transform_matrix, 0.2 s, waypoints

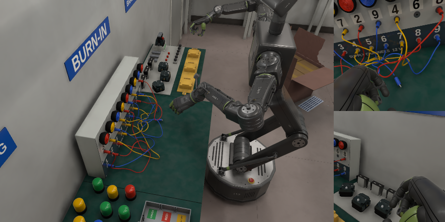R 440 -329 238, 13 55 -82, 92 24 31, 10, tips 18 29 106, 18 65 108, 7 43 74, -10 41 66, -21 39 59. L 438 271 106, 14 -32 -94, -92 -38 -1, 10, tips 18 -29 107, 17 -65 108, 6 -44 75, -10 -40 66, -22 -39 60. Base. Camera 283 1298 1030, 15 -72 -67, -98 -21 1
right matrix: -0.368 0.921 0.129 0.440 0.797 0.241 0.553 -0.329 0.478 0.306 -0.823 0.238; gripper: 0.010; thumb: 0.018 0.029 0.106; index: 0.018 0.065 0.108; middle: 0.007 0.043 0.074; ring: -0.010 0.041 0.066; little: -0.021 0.039 0.059
left matrix: 0.354 -0.925 0.140 0.438 -0.866 -0.380 -0.324 0.271 0.353 -0.007 -0.936 0.106; gripper: 0.010; thumb: 0.018 -0.029 0.107; index: 0.017 -0.065 0.108; middle: 0.006 -0.044 0.075; ring: -0.010 -0.040 0.066; little: -0.022 -0.039 0.060
base: 0.000 0.000 0.000

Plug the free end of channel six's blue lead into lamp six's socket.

right matrix: -0.368 0.921 0.128 0.440 0.797 0.241 0.553 -0.329 0.479 0.306 -0.823 0.238; index: 0.017 0.065 0.108; ring: -0.010 0.040 0.067
left matrix: 0.219 -0.972 0.086 0.440 -0.921 -0.235 -0.312 0.265 0.323 -0.011 -0.946 0.096; thumb: 0.018 -0.028 0.107; middle: 0.006 -0.043 0.074; little: -0.021 -0.039 0.060
